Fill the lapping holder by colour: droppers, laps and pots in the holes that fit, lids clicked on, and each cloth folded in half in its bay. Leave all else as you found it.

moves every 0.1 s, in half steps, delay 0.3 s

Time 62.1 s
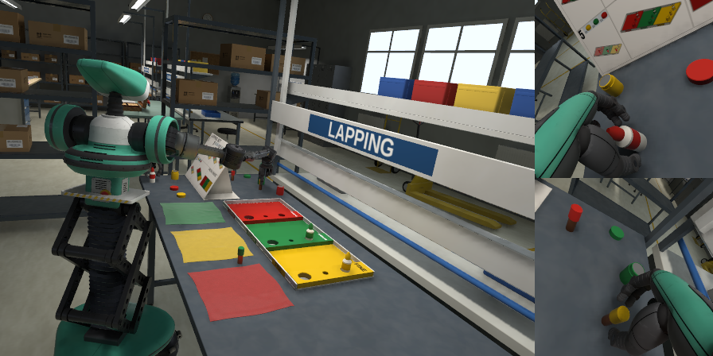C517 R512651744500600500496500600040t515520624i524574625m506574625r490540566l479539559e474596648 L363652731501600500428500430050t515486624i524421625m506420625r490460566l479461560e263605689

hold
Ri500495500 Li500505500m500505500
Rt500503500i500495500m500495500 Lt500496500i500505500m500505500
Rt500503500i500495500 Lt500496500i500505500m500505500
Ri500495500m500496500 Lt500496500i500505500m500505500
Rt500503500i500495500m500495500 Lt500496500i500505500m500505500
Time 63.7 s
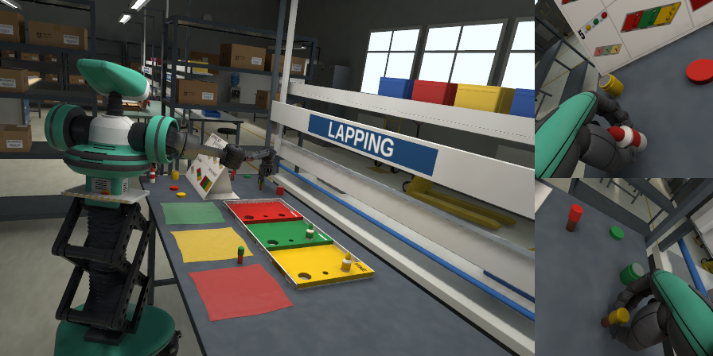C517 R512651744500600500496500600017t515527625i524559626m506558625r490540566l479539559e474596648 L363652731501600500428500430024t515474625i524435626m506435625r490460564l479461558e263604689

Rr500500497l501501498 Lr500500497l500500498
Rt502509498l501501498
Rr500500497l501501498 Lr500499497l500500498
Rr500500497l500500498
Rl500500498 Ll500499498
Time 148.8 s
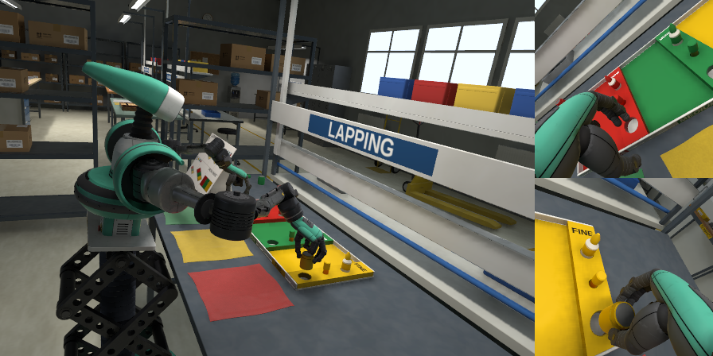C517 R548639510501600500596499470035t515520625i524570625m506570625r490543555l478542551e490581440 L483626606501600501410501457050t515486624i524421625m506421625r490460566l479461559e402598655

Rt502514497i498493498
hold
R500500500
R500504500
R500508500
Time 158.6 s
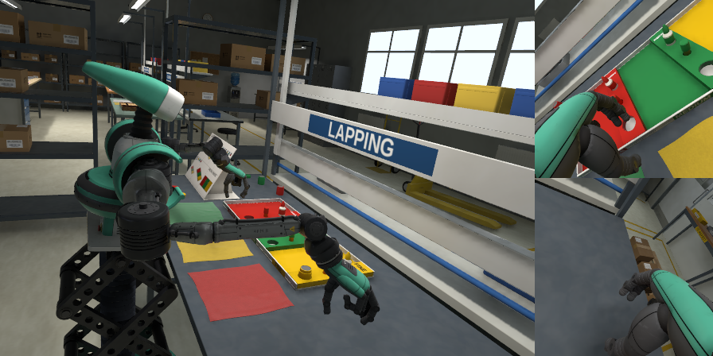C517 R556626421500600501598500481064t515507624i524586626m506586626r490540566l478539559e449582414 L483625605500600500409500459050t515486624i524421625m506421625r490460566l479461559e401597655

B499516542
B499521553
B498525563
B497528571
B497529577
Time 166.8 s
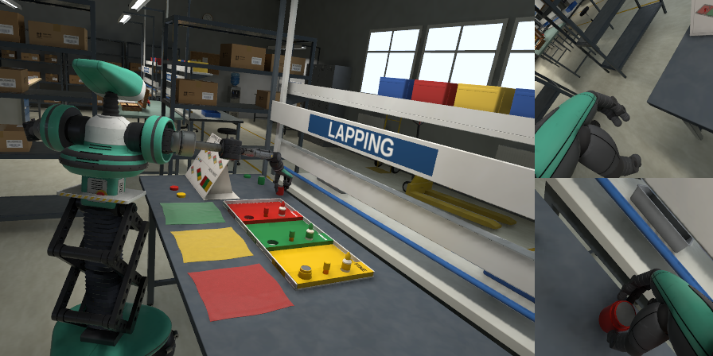C517 R539655731500600500574500567043t515517624i524576626m506574625r490540566l479539560e470589650 L326625723500600500489500401050t515486624i524421625m506421625r490460566l479461559e242597677

Rt500502499m500499499
Rt500508499i499497499m500498499r500500498l500500499
Rt501515497i499495498m500497498r500500497l501500497
Ri499494498m500495498
Rt501514497i499493498m500494498r500500497l501501497
Rt501512498i499492499r500500497l501500497
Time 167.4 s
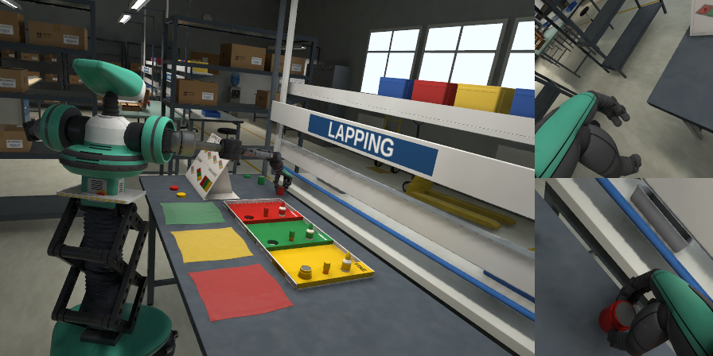C517 R539655731500600500574500567036t515519624i524571626m506570625r490540566l479539559e470589650 L326626723500600500489500401050t515486624i524421625m506421625r490460566l479461559e242597677

Rr500500497
Rr500500497l500500498
hold
Rt501513498r500500497l500500498
hold
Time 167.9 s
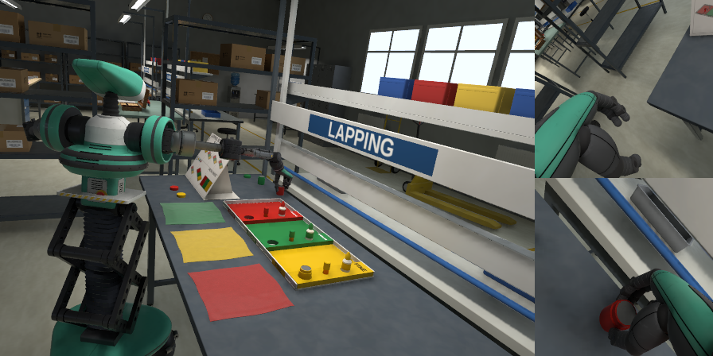C517 R539655731500600500574500567035t515520624i524571626m506570625r491540560l479539554e470589650 L326625723500600500489500401050t515486624i524421625m506421625r490460566l479461559e242597677

R498496499r500501498l500501498e501488498
R498488499e503486495
R498478499
R498468496r499501499l500501499
R496454495
R492444491
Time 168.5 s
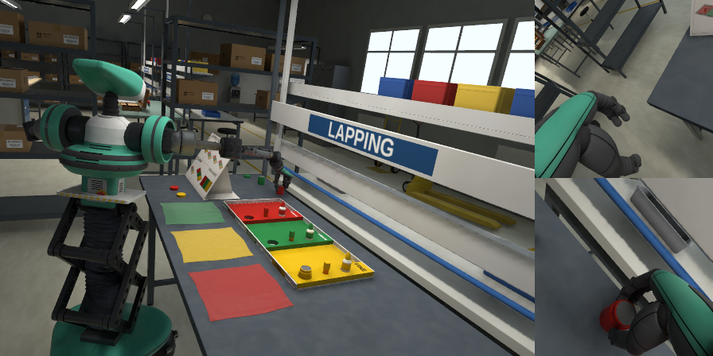C517 R539654732500600500574500567035t515520624i524571626m506570625r491541557l479540552e471588650 L326626723500600500489500401050t515486624i524421625m506421625r490460566l479461559e242597677

R486440485r500502499l500501500
R475442474
R468446468
R464450461
R464452461500500500500
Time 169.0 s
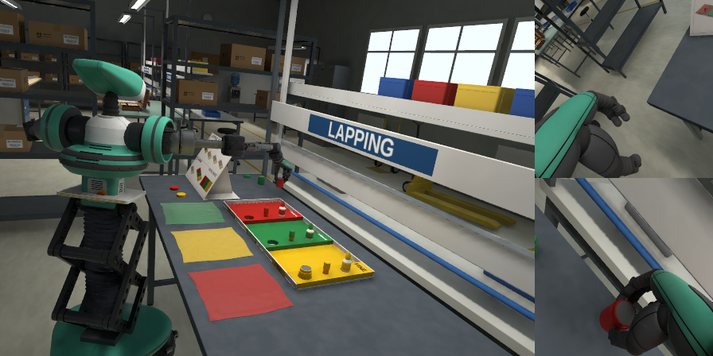C517 R536641729500600500574500567035t515520624i524571626m506570625r490543556l478542551e475582640 L326626723500600500489500401050t515486624i524421625m506421625r490460566l479461559e242597677

R467458465
R473466471
R480476479
R486482485
R492490491
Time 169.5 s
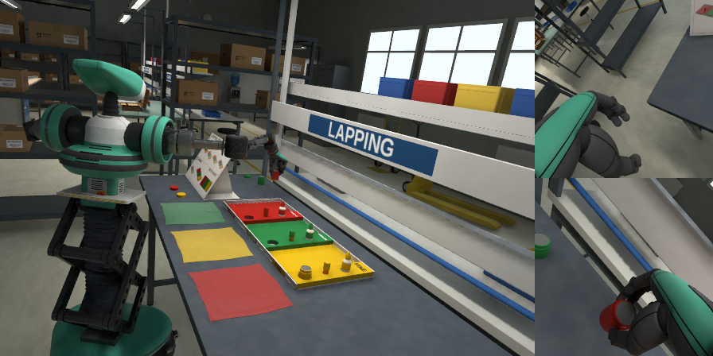C517 R528630720500600500575500567035t515520624i524571626m506570625r490543556l478542551e478580625 L326625723500600500489500401050t515486624i524421625m506421625r490460566l479461559e242597677

hold
hold
hold
hold
B499500499
B498500491
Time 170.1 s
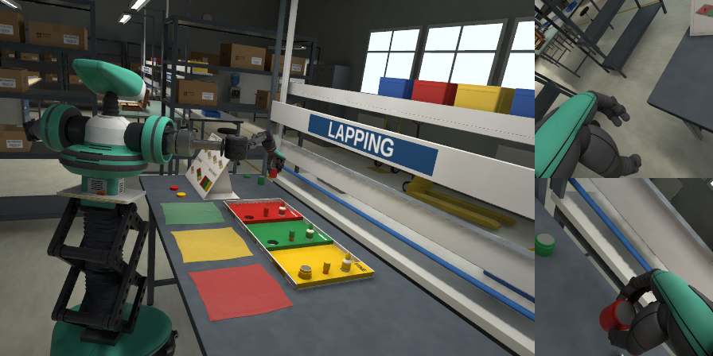C517 R526628718500600500575500567035t515520624i524571626m506570625r490543556l478542551e478580622 L326626723500600500489500401050t515486624i524421625m506421625r490460566l479461559e242597677

B497499477
B495499459
B493499444
B492499433
B491499428
B491499427
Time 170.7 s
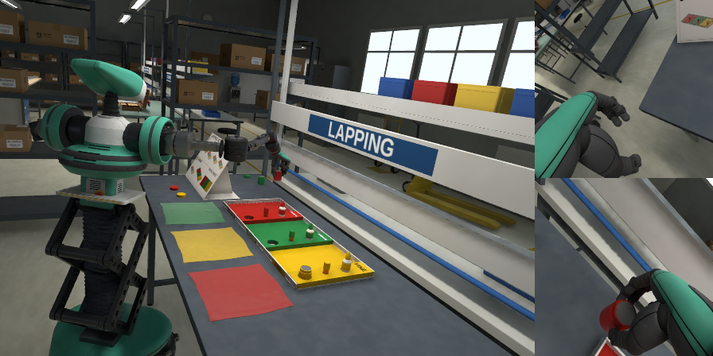C517 R535628698500600500581500559035t515520624i524571626m506570625r490543556l478542551e478580607 L338626723500600500479500402050t515486624i524421625m506421625r490460566l479461559e249597686

B491499431
B493499439
B494499452
B497499468
B499499486
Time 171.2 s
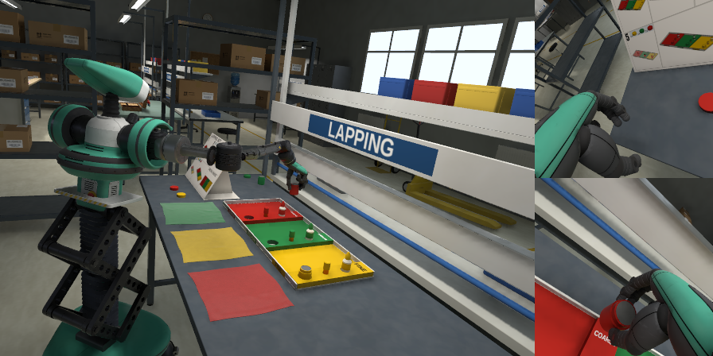C517 R549628650500600500592500539035t515520624i524571626m506570625r490543556l478542551e474580577 L362625718500600501458500409050t515486624i524421625m506421625r490460566l479461559e266597701

hold
hold
hold
hold
hold
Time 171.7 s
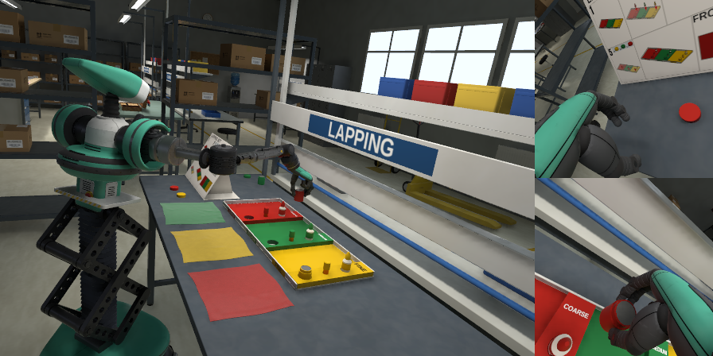C517 R552628633500600500595500532035t515520624i524571626m506570625r490543556l478542551e470580563 L371626716500600500451500413050t515486624i524421625m506421625r490460566l479461559e275597707

hold
hold
R489498499500504500500
R476500493500506500500
R461500487500510500500
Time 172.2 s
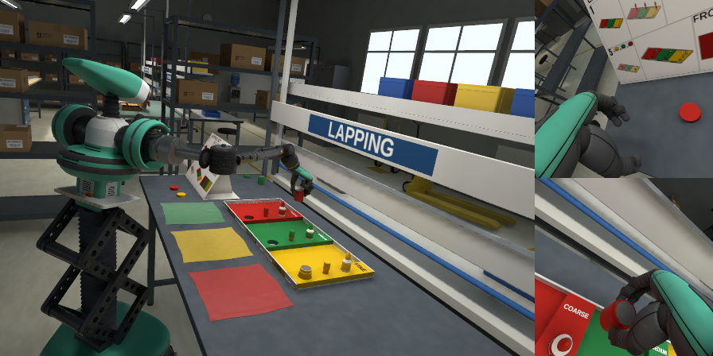C517 R552628633500600500595500532035t515520624i524571626m506570625r490543556l478542551e470580563 L370626716500600500451500413050t515486624i524421625m506421625r490460566l479461559e275597707

R451500486500514500500
R436500482500518500500
R427502479500522500500
R421502478499524502500
R419502477499524502500
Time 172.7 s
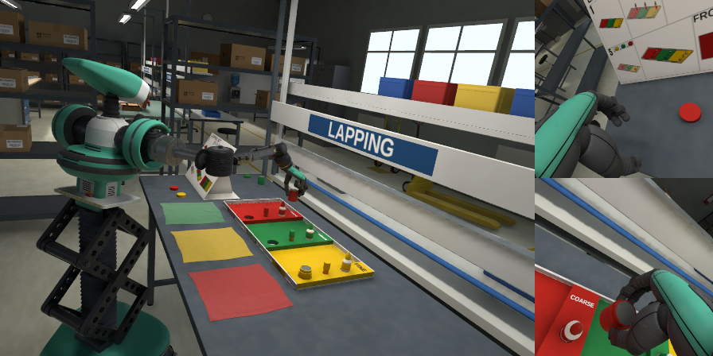C517 R544628631500600500597500524035t515520624i524571626m506570625r490543556l478542551e468581558 L370625716500600500451500413050t515486624i524421625m506421625r490460566l479461559e275597707

R419502477499522502500
R419504477499522502500
R420504480499522502500
R422506479499524502500
R428518482499522502500e488510484
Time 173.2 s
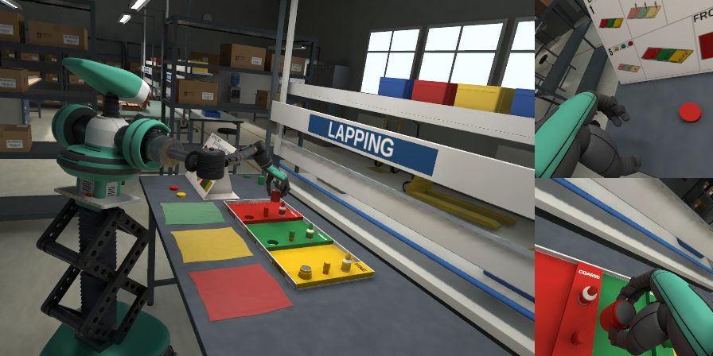C517 R521628625501600500600499502035t515520624i524571626m506570625r490543556l478542551e461581546 L370625716500600500451500413050t515486624i524421625m506421625r490460566l479461559e275597707

R434532486499520502500e492508491
R448540491501516503500
R460544493499512502500
R473534499499508502500
R479524500
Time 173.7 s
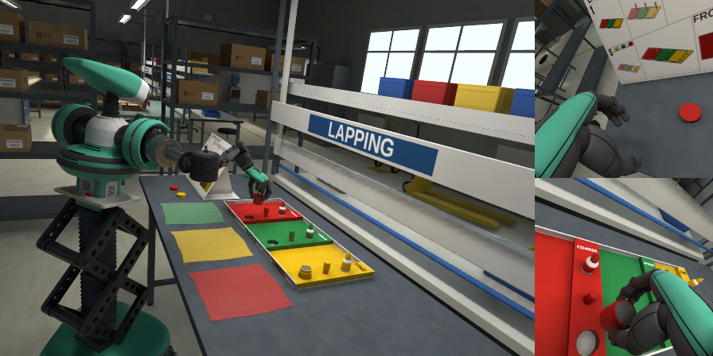C517 R504634621501600500599499484035t515520624i524571626m506570625r490543556l478542551e458582542 L370625716500600500451500413050t515486624i524421625m506421625r490460566l479461559e275597707

R489514499499502502500
R496504500500502500500
R500498500
hold
hold
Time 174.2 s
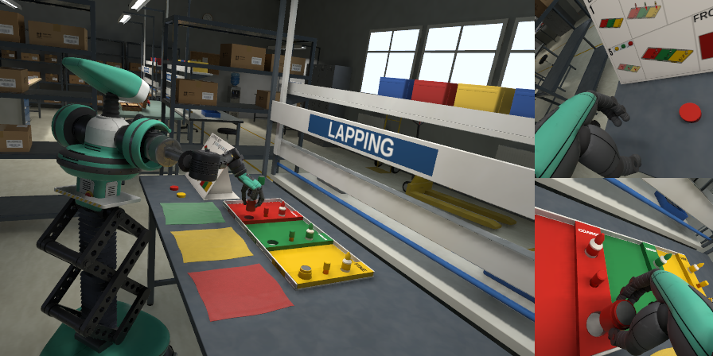C517 R500640621500600500598500480035t515520624i524571626m506570625r490543556l478542551e458582542 L370625716500600500451500413050t515486624i524421625m506421625r490460566l479461559e275597707

R499502502
R499506502m500495499
R498510503
R498510503
R498510503
R499510502
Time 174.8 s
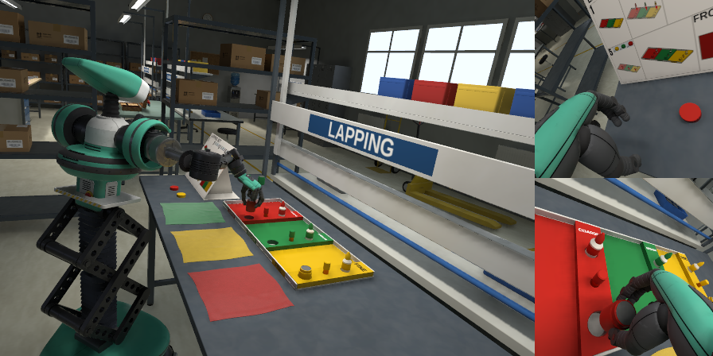C517 R500641621500600500598500480035t515520624i524571626m506570625r490543556l478542551e458582543 L370625716500600501451500413050t515486624i524421625m506421625r490460566l479461559e275597707

R499512502
R499512502
R499512502
R499510502
R499510502
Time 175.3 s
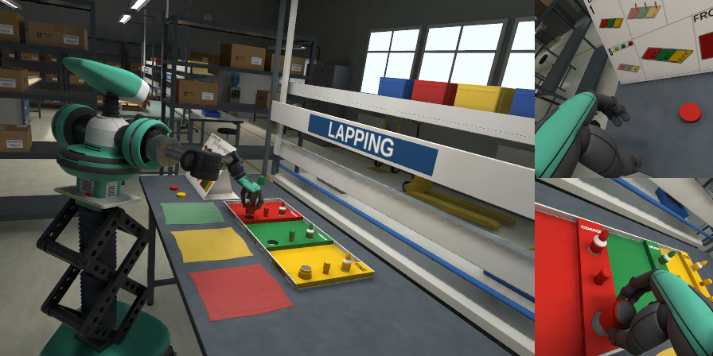C517 R499644622500600500598500480035t515520624i524571626m506570625r490543556l478542551e459582544 L370625716500600501451500413050t515486624i524421625m506421625r490460566l479461559e275597707

R499510502
R499510502
R498510499
R498508499
R500506500
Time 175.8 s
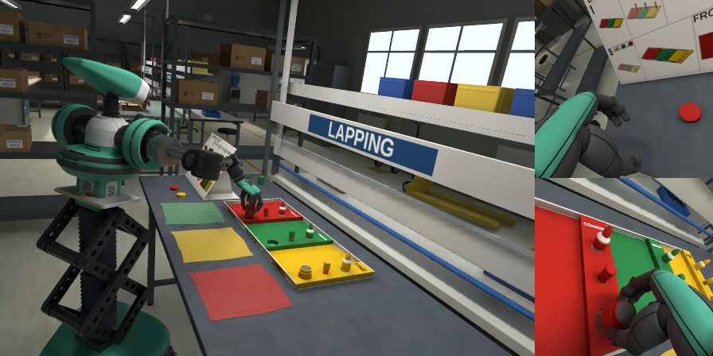C517 R499647622500600500598500480035t515520624i524571626m506570625r490543556l478542551e460581545 L370625716500600501451500413050t515486624i524421625m506421625r490460566l479461559e275597707

R500504500
R500504500
R500506500
R500506500
R500506500
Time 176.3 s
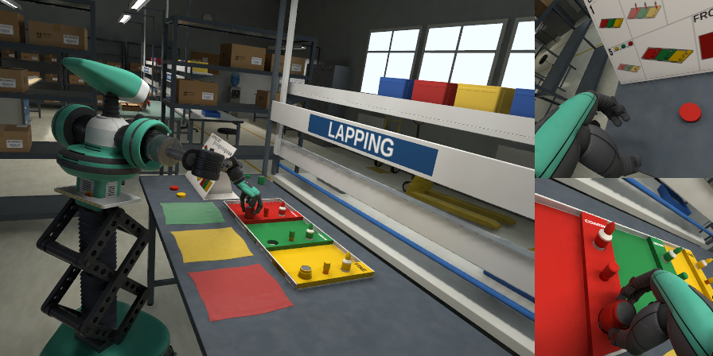C517 R499649622500600500598500480035t515520624i524571626m506570625r490543556l478542551e460581545 L370626716500600500451500413050t515486624i524421625m506421625r490460566l479461559e275597707

R500506500
R500500500
hold
hold
hold
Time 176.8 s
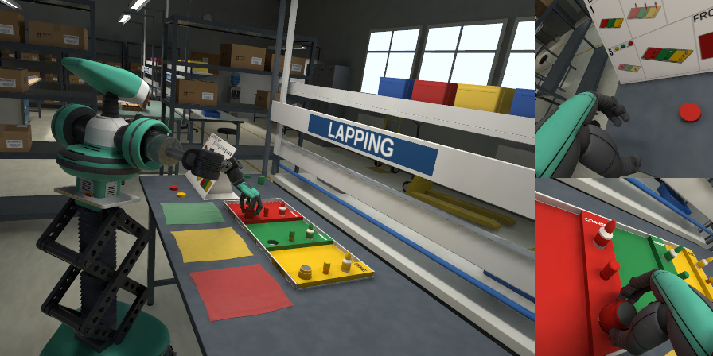C517 R499650622500600500598500480035t515520624i524571626m506570625r490543556l478542551e460581545 L370625716500600501451500413050t515486624i524421625m506421625r490460566l479461559e275597707

hold
hold
hold
hold
R500500500
hold
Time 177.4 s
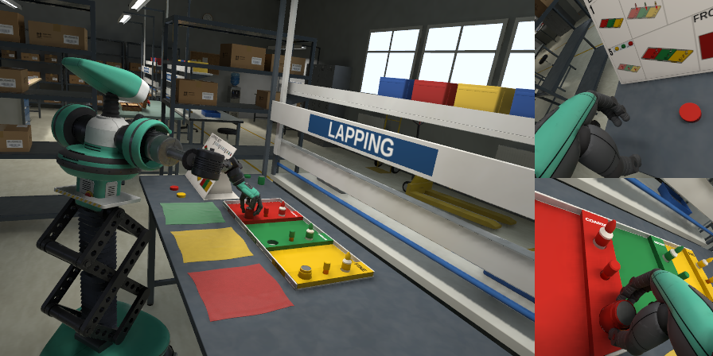C517 R499650622500600500598500480035t515520624i524571626m506570625r490543556l478542551e460581545 L370626716500600500451500413050t515486624i524421625m506421625r490460566l479461559e275597707

R499504497
R499506497
R501506498t503513497
R500506500
R500506500
R500506500
R500504500
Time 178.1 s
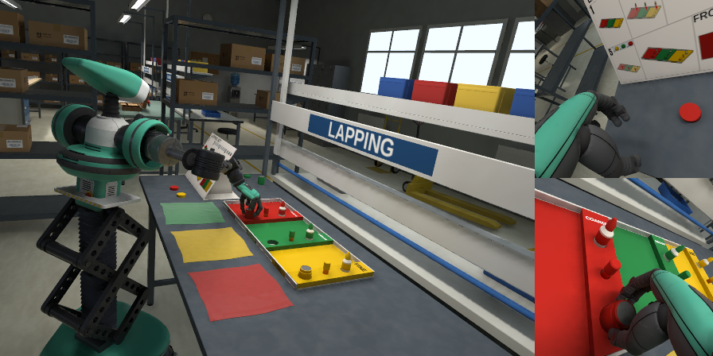C517 R499651622500600500598500480035t516520624i524571626m506570625r490543556l478542551e460581545 L370625716500600500451500413050t515486624i524421625m506421625r490460566l479461559e275597707

R500504500t500513498
R500504500
R500504500
R500504500
hold
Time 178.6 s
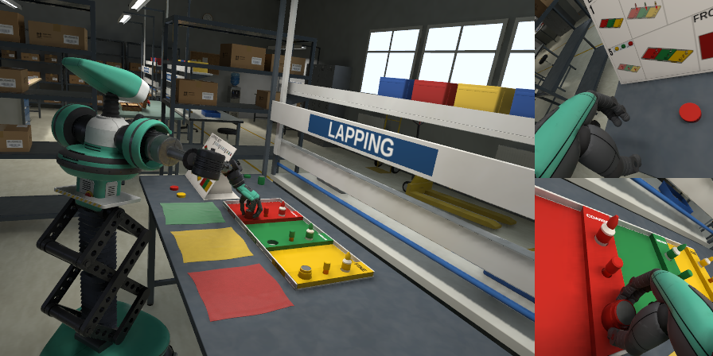C517 R499653622500600500598500480035t516520624i524571626m506570625r490543556l478542551e461581546 L370625716500600501451500413050t515486624i524421625m506421625r490460566l479461559e275597707

R500502500
R500504500
hold
R500500500
hold
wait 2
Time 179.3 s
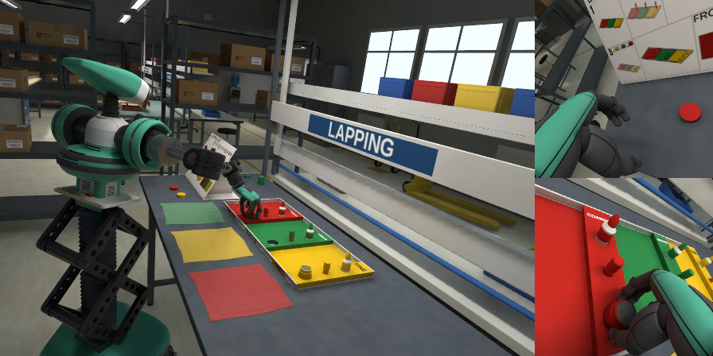C517 R499653622500600500598500480035t515520624i524571626m506570625r490543556l478542551e461581546 L370625716500600501451500413050t515486624i524421625m506421625r490460566l479461559e275597707

hold
R500500500
Rt500512498i500493498m500496499 Lt500501500i500499500m500498500
Rt500505499i500497499m500498499 L495500501t500506500i500493500m500493500
Rt500499500i500501500m500501500 L489500503t500508500i500492500m500492500
L481498505
Rt500498500i499502500m500502500 L475498507500502500500i500497500
R500492500t500498500i500502500m500502500 L466498511
R498482499t500496500i500504500m500504500 L458500513
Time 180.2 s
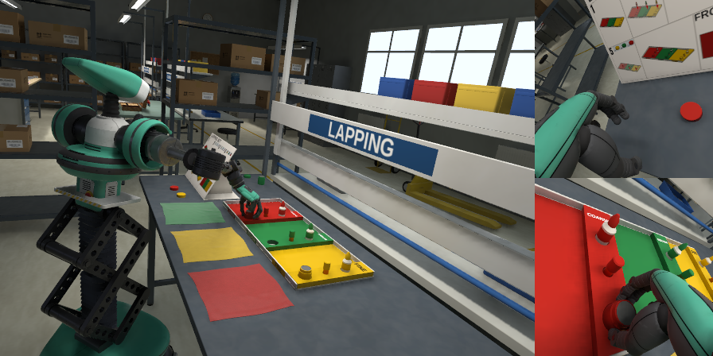C517 R499653622500600500598500480037t515519624i524572625m506571625r490543556l478542551e461581546 L369626716500600501451500413063t515492624i524414625m506414625r490460566l479461559e273596706

R498466499t500492500i500510500m500510500r500498504l501498502 L453500514500502500500
R498456499t500488500i500514500m500515500r500499504l500499503 L453500514
R499444502500498500500t500491500m500512500r500498507l501498505 L453498514500502500500
R500438504499494502500t500495500l500499503 L454498513
R498444512500486500500t500499500r500500504l501498503 L453498514498502499500
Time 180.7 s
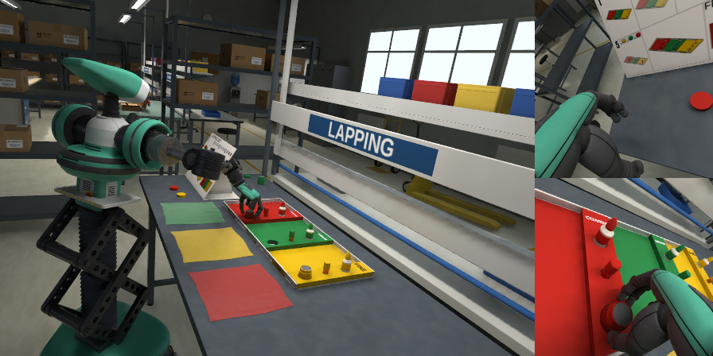C517 R499649622500600500598500480051t515513624i524579626m506578625r490542558l478541552e460581545 L359625719500600501450501413066t515494624i524413625m506413625r490460566l479461559e261592699

R494458522500480500500r500500502l500499503 L453500514
R493470528500474500500r500500502 L453500514500502500500
R493476533500470500500 L454498515
R492480534500468500500r500500501l500500501 L454498515500502500500
R492480534500468500500 L453500514
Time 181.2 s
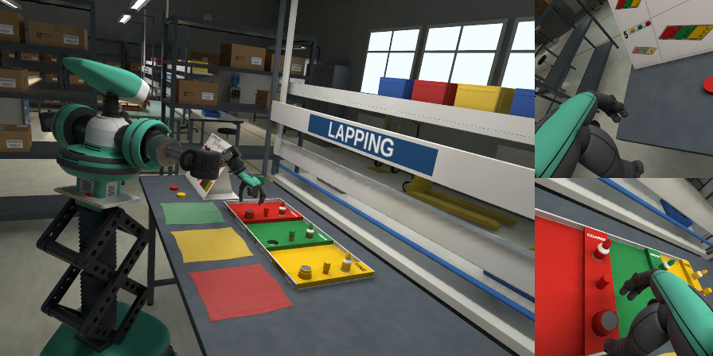C517 R498636625500600500600500490067t515506624i524588626m506588625r490541564l479539558e459581543 L347625723500600500449500414066t515494624i524413625m506413625r490460566l479461559e248585689

R492478534500470500500 L453500514
R490478534500470500500 L453498514500502500500
R490478534500468500500 L454498515
R491480532502468501500 L454500515500502500500
R494482531502472501500 L458500513
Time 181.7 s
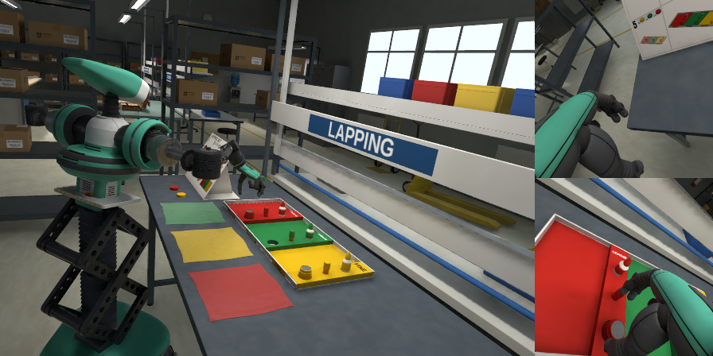C517 R496631634500600500598500517067t515506624i524588626m506588625r490541566l478539559e460580545 L335625727500600500447500415066t515494624i524413625m506413625r490460566l479461559e240577677

R494484527500476500500 L464500511
R495488520501482498500 L473498507
R497490514501486498500 L480500507500502500500
R498494508 L488498505
R498496503500496500500 L495500501
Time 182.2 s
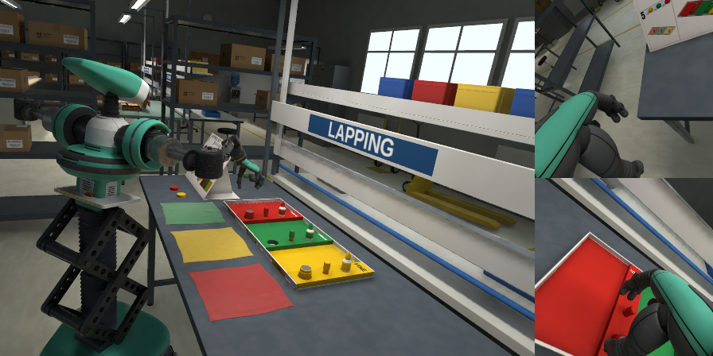C517 R494626641500600499591500541067t515506624i524588626m506588625r490541566l478539559e461580547 L325625730500600500446500416066t515494624i524413625m506413625r490460566l479461559e236571668

hold
hold
hold
B499501497
B498505490
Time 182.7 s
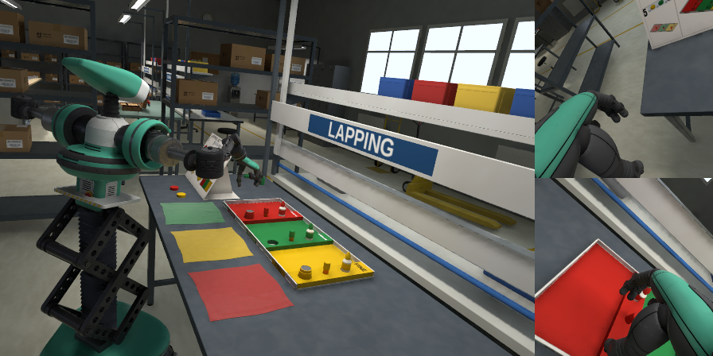C517 R494625643500600500589500546067t515506624i524588626m506588625r490541566l478539559e461580547 L323625731500600501445500416066t515494624i524413625m506413625r490460566l479461559e236570667

B495510480
B493515470
L496500500 B490520460
B489524451
B487528443
B486532436
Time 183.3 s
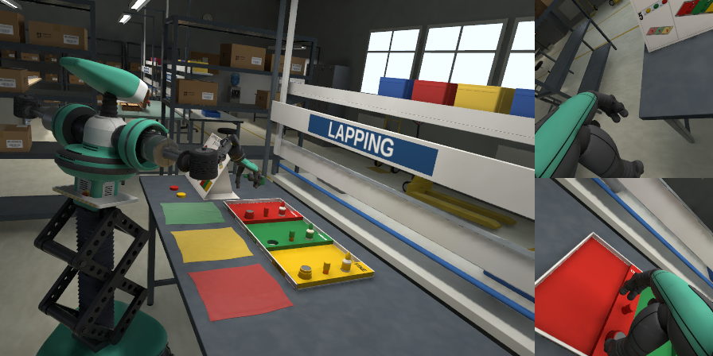C517 R492625634500600500592500540067t515506624i524588626m506588625r490541566l478539559e450580538 L326625732500600501440500420066t515494624i524413625m506413625r490460566l479461559e235570676

B485535429
B484538424
B483540420
B482542416
B482543413
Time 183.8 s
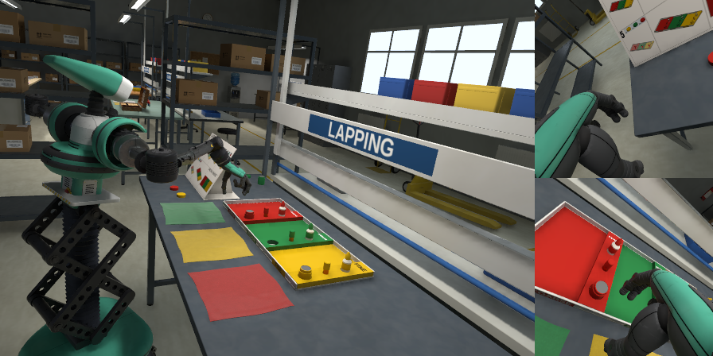C517 R477625604500600500598500519067t515506624i524588626m506588625r490541566l478539559e414580519 L337625736500600501424500435066t515494624i524413625m506413625r490460566l479461559e236570702

B482544412
B482544413
B482543415
B482542417
B483540420
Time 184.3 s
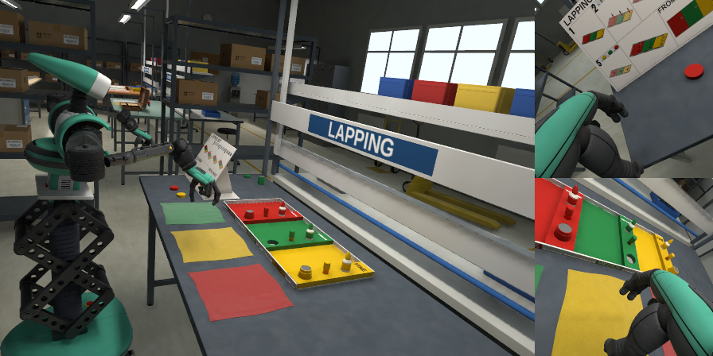C517 R447625570500600500599500489067t515506624i524588626m506588625r490541566l478539559e362580507 L353625737500600501408500460066t515494624i524413625m506413625r490460566l479461559e247570735

B484537425
B485534432
B487530438
B488527446
B490522454
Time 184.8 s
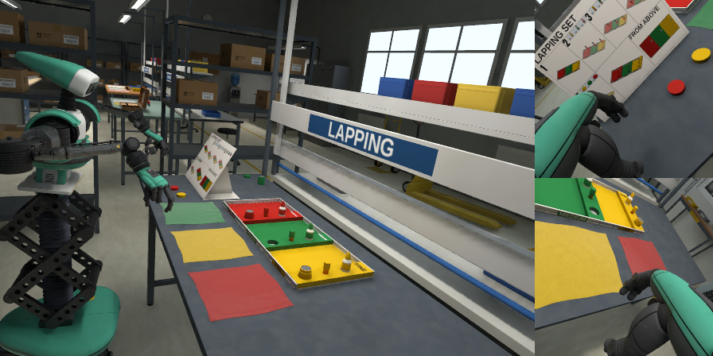C517 R411625547500600500592500462067t515506624i524588626m506588625r490541566l478539559e313580510 L367625734500600500401500487066t515494624i524413625m506413625r490460566l479461559e264570761

B491518463
B494513472
R502502497 B496509483
B498504493
B498502497
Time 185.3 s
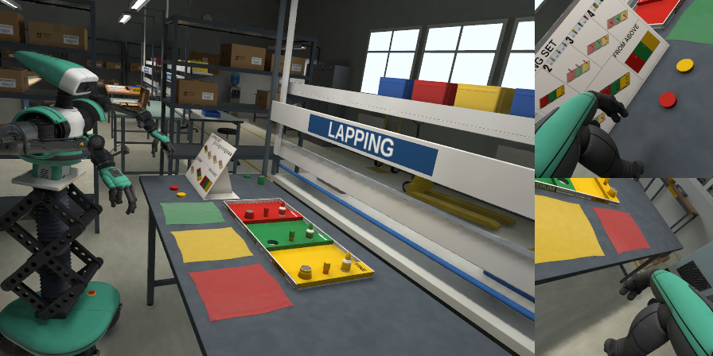C517 R387625539500600500585500447067t515506624i524588626m506588625r490541566l478539559e287580518 L376625731500600500400500504066t515494624i524413625m506413625r490460566l479461559e277570773

B496503496
B493507493
B490511490
B487514486
B484517483
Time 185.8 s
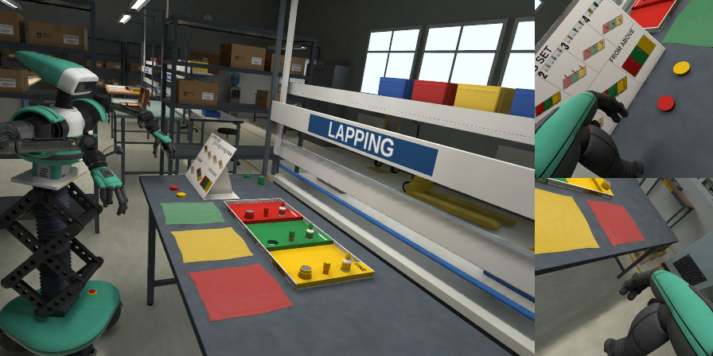C517 R383626537500600500583500444067t515506624i524588626m506588625r490541566l478539559e282580520 L377625730500600501400500507066t515494624i524413625m506413625r490460566l479461559e278570775

B481520480
B479522477
B476525474
B474527472
B472530470
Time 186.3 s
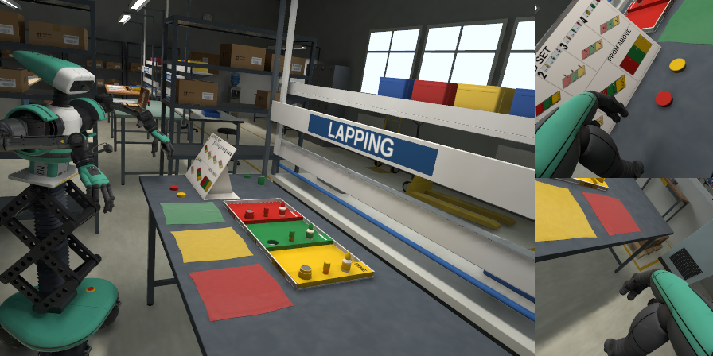C517 R369625540500600500580500440067t515506624i524588626m506588625r490541566l478539559e266580529 L373625732500600500401500513066t515494624i524413625m506413625r490460566l479461559e278570784

B470533467
B468535465
B466537463
B465538462
B463540460
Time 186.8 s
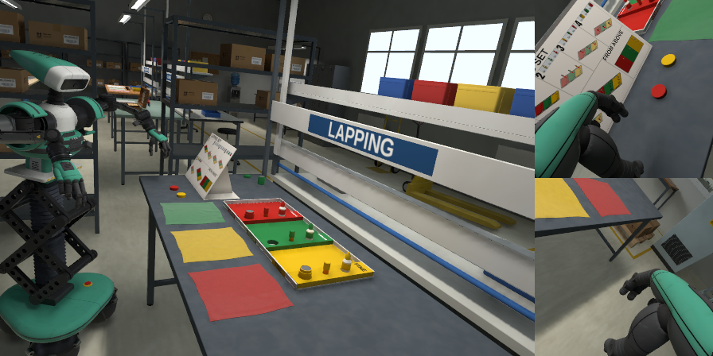C517 R343625546500600500573500432067t515506624i524588626m506588625r490541566l478539559e238580547 L368625737500600500403500523066t515494624i524413625m506413625r490460566l479461559e278570799

B462541459
B461543458
B461544457
B460544456
B460544456
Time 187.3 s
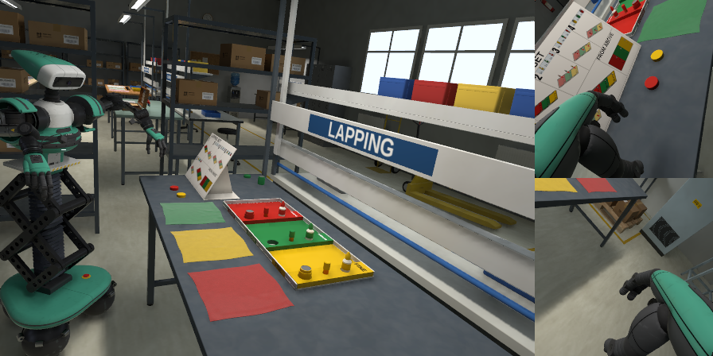C517 R310625558500600500563500422067t515506624i524588626m506588625r490541566l478539559e206580574 L361625744500600500407500536066t515494624i524413625m506413625r490460566l479461559e281570818

B460544456
B460544456
B460544456
B461543457
B462542458
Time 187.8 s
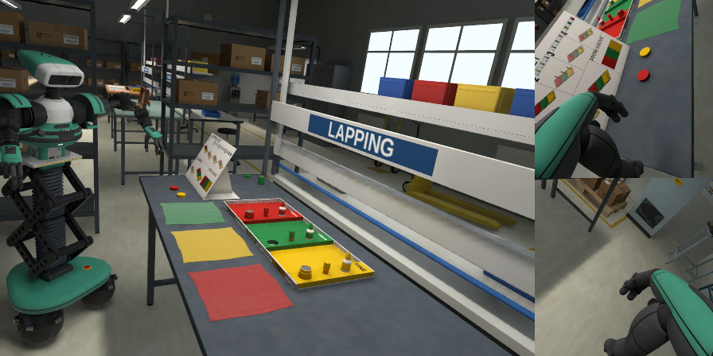C517 R276625578500600500550500413067t515506624i524588626m506588625r490541566l478539559e176580609 L355625753501600500414500550066t515494624i524413625m506413625r490460566l479461559e288570839

B462541459
B463540460
B465538461
B467537463
B468535465
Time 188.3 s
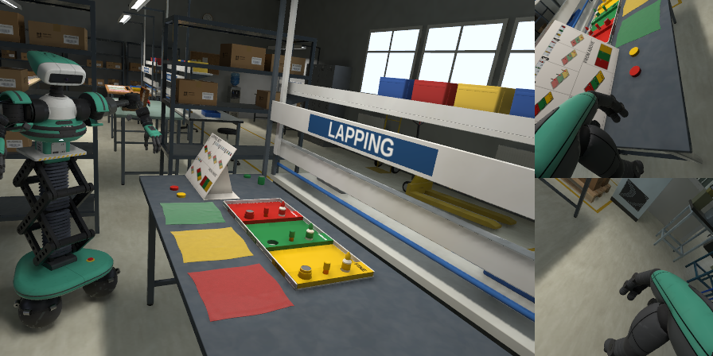C517 R246625601500600500537500407067t515506624i524588626m506588625r490541566l478539559e152580647 L351625763501600500422500563066t515494624i524413625m506413625r490460566l479461559e297570857

B470532468
B472530470
B474527472
B476525475
B479522478
